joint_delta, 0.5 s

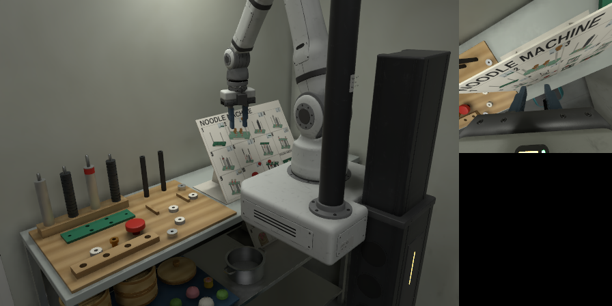R joints 10 15 129 -1 36 12, 445 -71 239, 1 -1 -100, -36 -93 1, 36. Torso joints 589. Base. Camera -465 773 594, 70 -62 -35, -67 -74 -3

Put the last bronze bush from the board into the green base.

R282531533506436659500 B500500500
